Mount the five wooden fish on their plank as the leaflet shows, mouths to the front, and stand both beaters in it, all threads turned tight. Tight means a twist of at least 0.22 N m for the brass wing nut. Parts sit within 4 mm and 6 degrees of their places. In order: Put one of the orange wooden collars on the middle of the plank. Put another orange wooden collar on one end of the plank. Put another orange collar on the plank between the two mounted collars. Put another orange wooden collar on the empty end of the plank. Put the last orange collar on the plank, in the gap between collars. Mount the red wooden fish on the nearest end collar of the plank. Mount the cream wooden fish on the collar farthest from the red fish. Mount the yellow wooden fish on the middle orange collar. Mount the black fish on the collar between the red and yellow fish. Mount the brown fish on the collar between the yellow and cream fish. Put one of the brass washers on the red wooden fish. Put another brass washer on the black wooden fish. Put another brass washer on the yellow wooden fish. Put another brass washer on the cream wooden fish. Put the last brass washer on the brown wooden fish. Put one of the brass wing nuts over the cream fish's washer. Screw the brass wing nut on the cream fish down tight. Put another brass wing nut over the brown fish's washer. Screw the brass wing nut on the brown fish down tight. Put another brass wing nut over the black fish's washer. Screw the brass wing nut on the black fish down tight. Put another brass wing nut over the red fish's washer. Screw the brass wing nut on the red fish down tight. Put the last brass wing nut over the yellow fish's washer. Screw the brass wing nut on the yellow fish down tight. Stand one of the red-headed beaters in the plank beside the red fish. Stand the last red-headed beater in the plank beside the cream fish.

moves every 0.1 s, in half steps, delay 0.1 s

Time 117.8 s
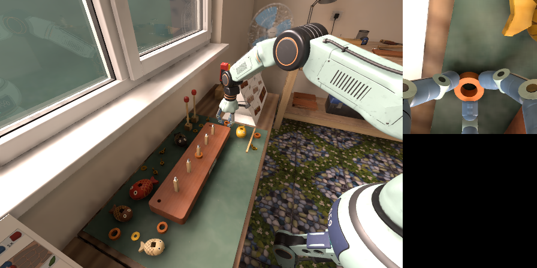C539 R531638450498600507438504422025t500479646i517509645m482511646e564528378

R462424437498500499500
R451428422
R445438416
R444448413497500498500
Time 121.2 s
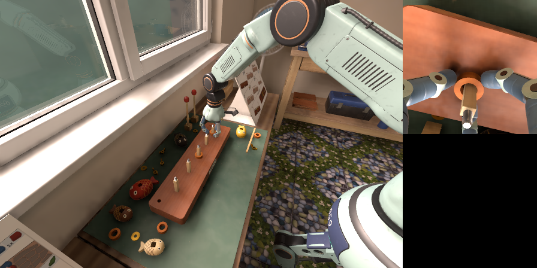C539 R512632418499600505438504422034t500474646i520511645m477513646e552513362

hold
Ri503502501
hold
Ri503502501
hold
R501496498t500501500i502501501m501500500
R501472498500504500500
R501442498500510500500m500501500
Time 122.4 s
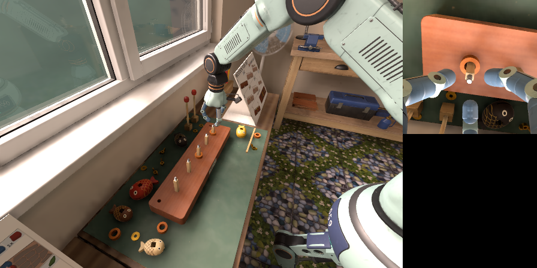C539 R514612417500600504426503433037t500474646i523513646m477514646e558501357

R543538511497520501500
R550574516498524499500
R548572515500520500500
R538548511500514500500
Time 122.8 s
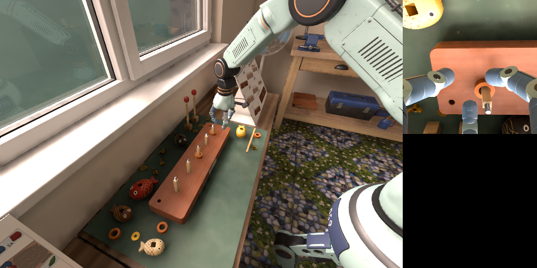C539 R524624420500600503417502445039t500473647i523514646m476514647e560505362

R524524504500508500500
hold
hold
hold
Rt500494500i506503501m495503500
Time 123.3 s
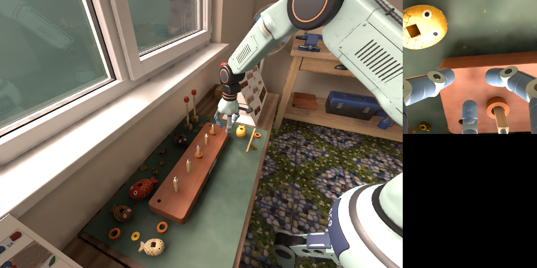C539 R527627421500600503415502448039t500473647i523514646m476514647e560506364

Rt500484500i516509501m484509500
Rt500471500i525514501m475514500
Rt500467501i532518500m468518500
Rt500461499i534520499m466520499
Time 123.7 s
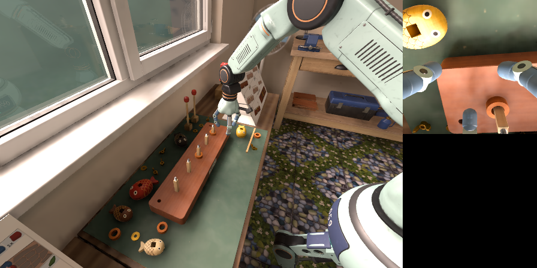C539 R527627421500600503415502448090t500446648i546526648m454526648e560506364

Rt500472499i523513499m478513499
Rt500485499
Rt500495500i506503499m494503499
hold
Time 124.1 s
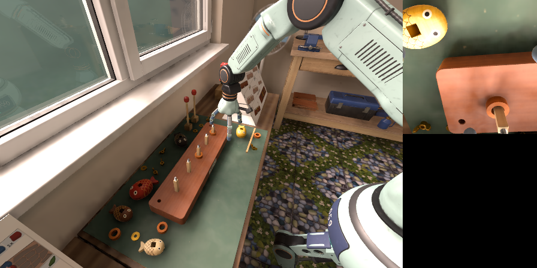C539 R527627421500600503415502448142t500419647i569540647m432539647e560506364

Rt500497500
R503496502500502500500t500498499
R512484503500506500500t500500499
R534484506497518501500
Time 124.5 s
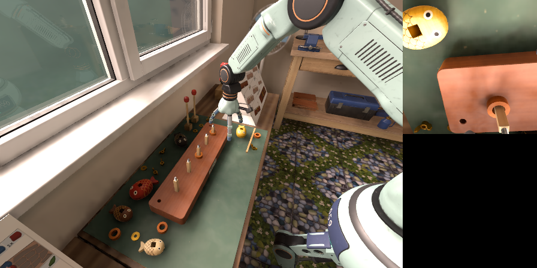C539 R528625421500600503414502450142t500417647i572541647m429541646e561504364

R568508513497542501500t500501500
R584534517497556501500
R572546514497550501500
R547540509497534501500
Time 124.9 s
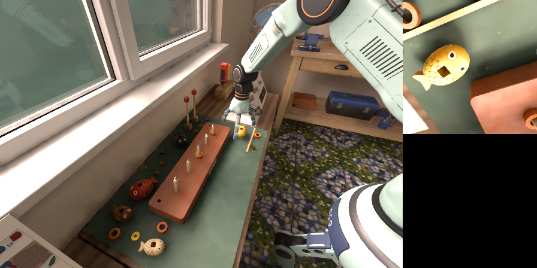C539 R544631424500600501402500482142t500418646i572541647m429541646e567505368

R519520503498518499500
hold
hold
hold
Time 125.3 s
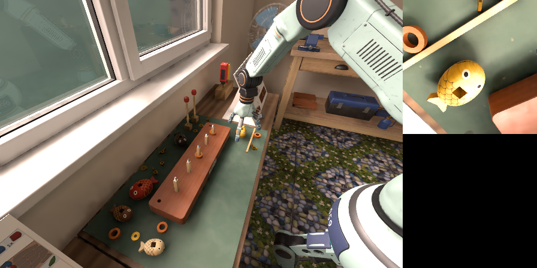C539 R546633424500600500400500490142t500418647i572541647m429541647e568507370

R501510498
R502522494
R501526496
R501524498
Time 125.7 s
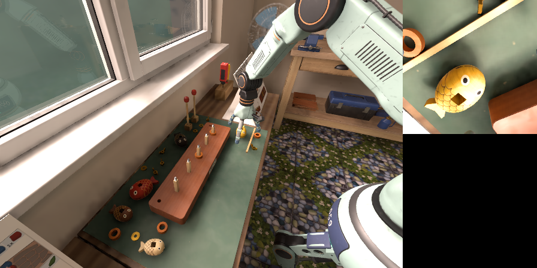C539 R546637424500600500401500490142t500418647i572541647m429541647e567509371

R500520500
R500516500
R500510500
R500506500
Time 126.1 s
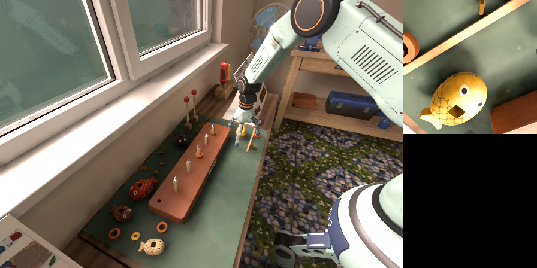C539 R547640424500600500401500490142t500418647i572541647m429541647e567511372

hold
hold
hold
R509500497
R517500492
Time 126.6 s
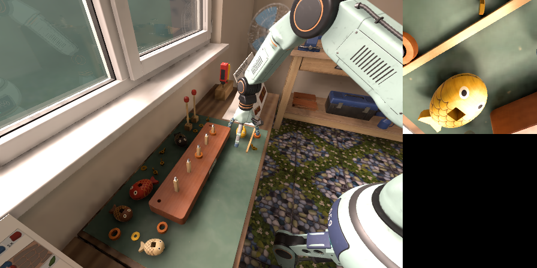C539 R547641424500600500401500490142t500418647i572541647m429541647e567511372

R520500492
R519500493
R512498496
hold
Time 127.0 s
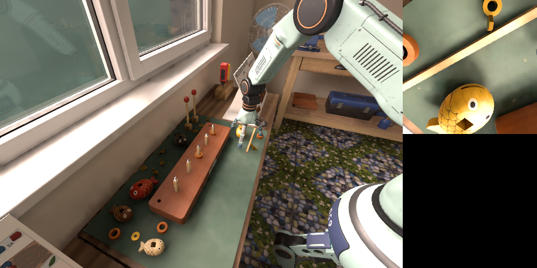C539 R551641422500600500401500490142t500418647i572541647m429541647e569509372

hold
hold
R498498499t500512500i489494500m511494500
R500494500
R500492500t500511500i490495500m510495500
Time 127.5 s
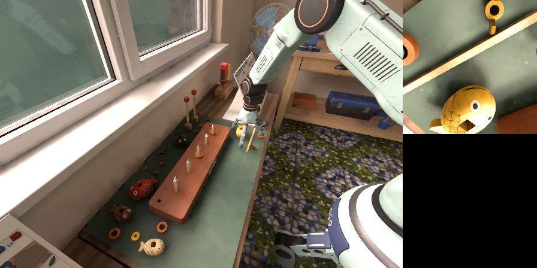C539 R551640422500600500401500490136t500424647i566538647m434538647e569509372

R500490500t500507499i491495499m509495499
R500486500t500506500i490495500m510495500
R503484499t500505500i490494500m510494500
R504482501t500506500i490494500m510494500
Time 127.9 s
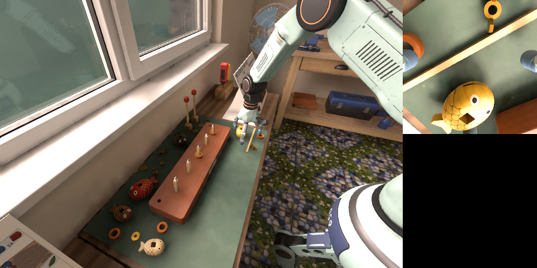C539 R551638422500600500401500490111t500435647i554531647m446531647e569507371

R504480501t500507500i490494500m510494500
R506482502t500508500i490494500m510494500
R509484501t500508500i490494500m510494500
R513484502t500508500i490494500m510494500
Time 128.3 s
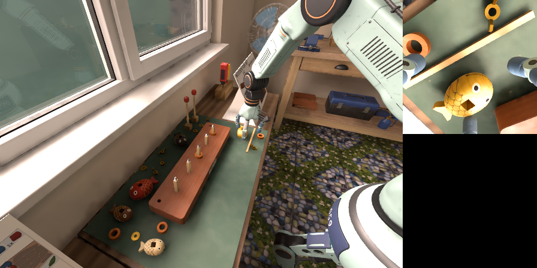C539 R552634422500600500401500490088t500443647i542525647m457525647e571504369

R516486501t500509500i490494500m510494500
R516488501t500509500i489494500m510494500
R518490502t500511500i491495500m510494500
R519492503500502500500t500512500i495497500m505497500
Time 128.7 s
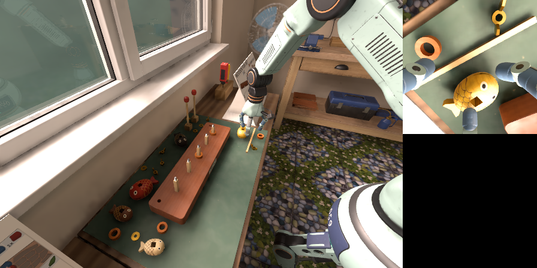C539 R556631422500600500401500490063t500453647i531518647m469518647e573502369

R521494501500506500500t500512500i497498500m504498500
R518496502500510500500t500505500
R516498501500514500500t500503499i493496498m507496498
R516498501500518500500t500505500i499500500m501500500
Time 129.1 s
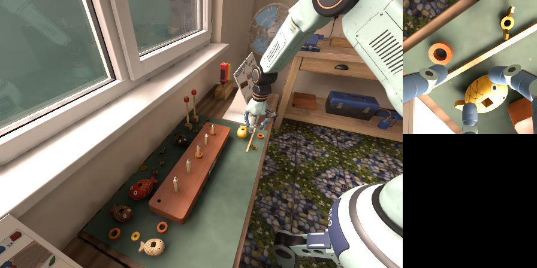C539 R560629423500600500400500495048t500465647i527515647m474515647e575500369

R518498502500520500500t500505499i496498499m504498499
R518500502500520500500t500503501i502501501m497501501
R518502502500522500500t500501500
R518502502500522500500
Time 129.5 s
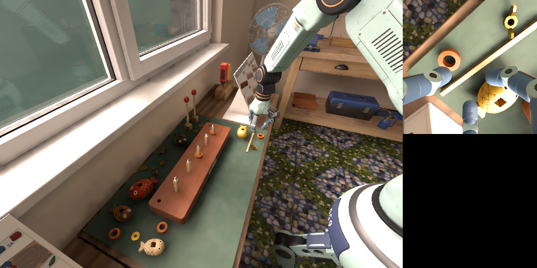C539 R564629423500600500401500511042t500469647i524514646m476514646e577500369

R518502502500522500500m499501500
R518502502500522500500
R516504501500520500500
R513506502500518500500
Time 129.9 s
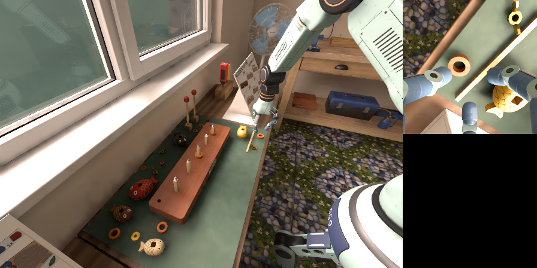C539 R568630424499600500404499527044t500470646i525515647m474515647e579500370

R513506502500518500500
R512504500500514500500
R509504501500512500500
R506506502500510500500
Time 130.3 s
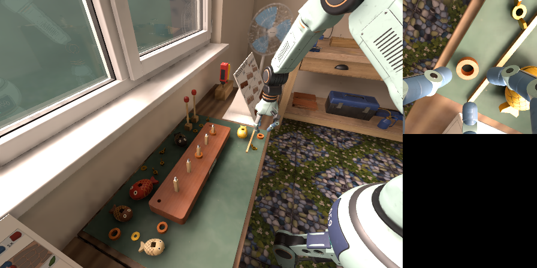C539 R570631424499600500408499539044t500470646i525515647m474515647e580500371

R504508501500506500500
R503506499
R500504500
R500504500
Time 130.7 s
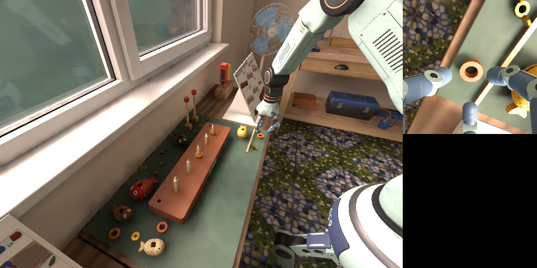C539 R571632424499600500409499542044t500470646i525515647m474515646e580501372

R500502500
hold
hold
R497518501
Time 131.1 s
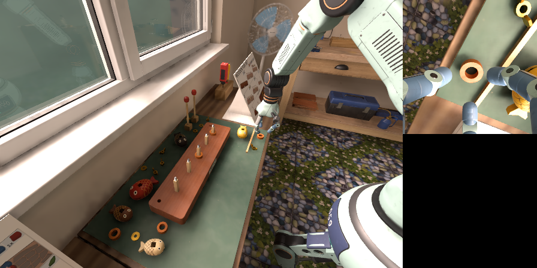C539 R571633424499600500409499542044t500470646i525515647m474515646e580501372

R494538501499500497500t500505500i495497500m504498500
R497546501
R500542500m504498500
R500526500t500505500i495497500m504497500
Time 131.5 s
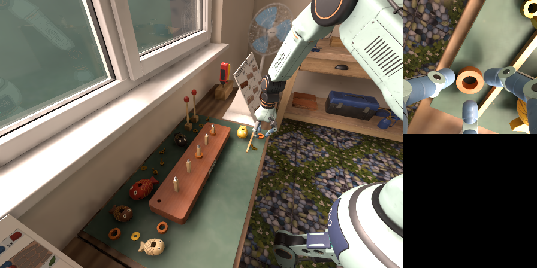C539 R571641424501600500409501542035t500474646i521512647m478513647e578507375

Ri495497500m504497500
Rt500504500m504498500
Rt500505500i495497500m504498500
Rt500502499i496498498m504498498
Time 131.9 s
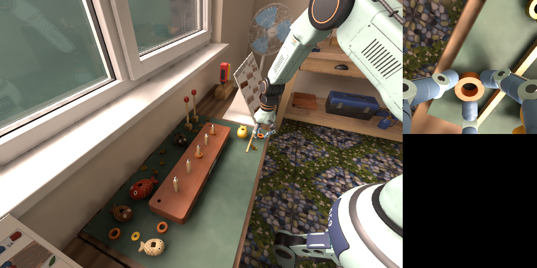C539 R570642424500600500409500542028t500478647i518510647m480511647e578508376

Rt500506497i491495495m509495496
Rt500509495i486492492m514492493
Rt500510495i486493492m514492493
Ri487494493
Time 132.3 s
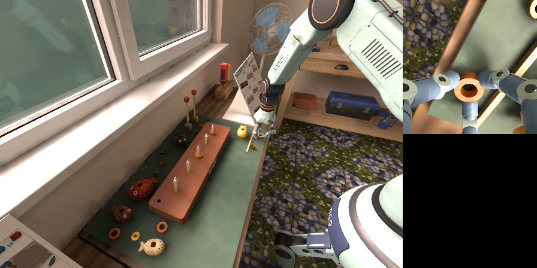C539 R570642424500600500409500542025t500479646i517509646m481511646e578508376

Ri487494494
Rt500509497
hold
R498496499
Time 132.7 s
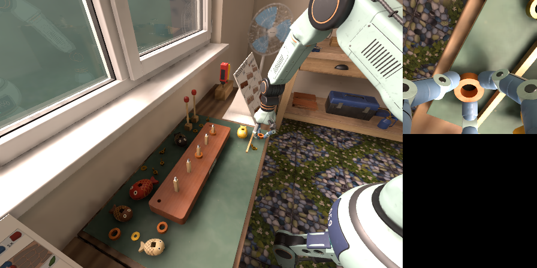C539 R570642424500600500409500542025t500479646i517509646m481511646e578508376

R491474496500498500500
R477452492500496500500
R447442479500490500500
R415440469500486500500
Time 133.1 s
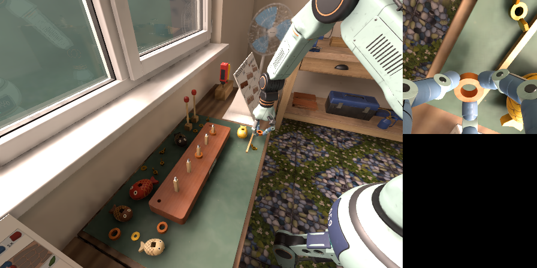C539 R564634422500600500408500539025t500479646i517509646m481511646e576502371

R400446463502484501500
R394454462502484501500t500509496i487495494m514491493
R392460460500484500500
R390464459500484500500
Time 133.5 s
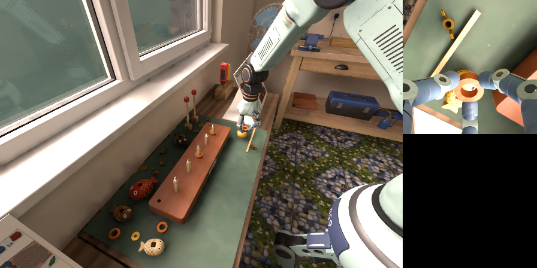C539 R541623413500600501404500527025t500479646i516509646m481511646e567496360

R389466458499484502500
R388468460501484503500
R389474461502484501500
R392478460500486500500
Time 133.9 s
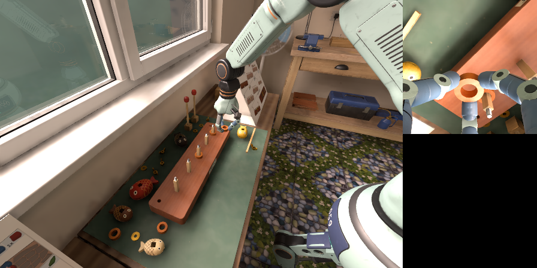C539 R517616404500600502401499515025t500479646i516509646m481511646e558496352

R415490469500490500500
R444500480501492503500
R473502490
hold
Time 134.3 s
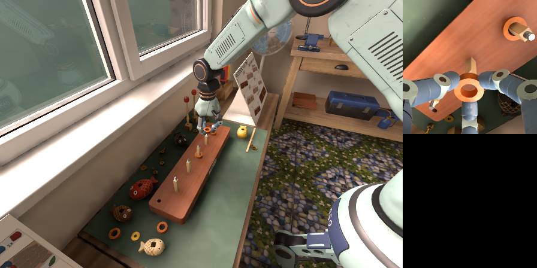C539 R503615399499600503400499509025t500479646i516509646m481511646e552499349

R500500500
Ri487496494
hold
R502506504
R504510505
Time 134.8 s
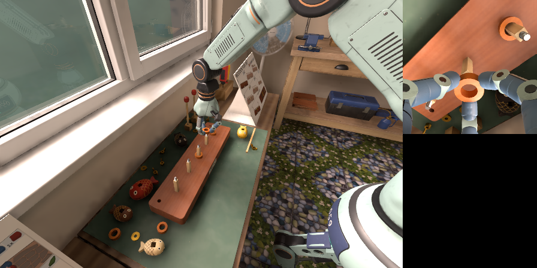C539 R503615399499600503400499509025t500480646i516509646m481511646e552499350

R503518502
R502522501
R500522500
R500518500
